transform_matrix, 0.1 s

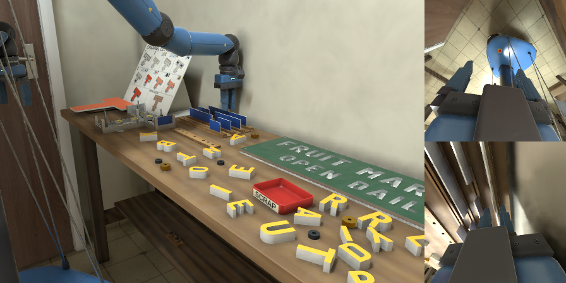R 617 -402 58, 0 0 -100, 87 -49 0, 21. L 229 231 106, 0 0 -100, 10 -100 0, 94. Base. Camera -595 -892 360, 86 40 -32, 41 -91 -1
right matrix: 0.493 0.870 -0.004 0.617 0.870 -0.493 0.002 -0.402 0.000 -0.004 -1.000 0.058; gripper: 0.021
left matrix: 0.995 0.096 -0.003 0.229 0.096 -0.995 0.001 0.231 -0.003 -0.001 -1.000 0.106; gripper: 0.094
base: 0.000 0.000 0.000

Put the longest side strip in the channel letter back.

right matrix: 0.495 0.869 -0.002 0.622 0.869 -0.495 0.003 -0.393 0.001 -0.003 -1.000 0.045
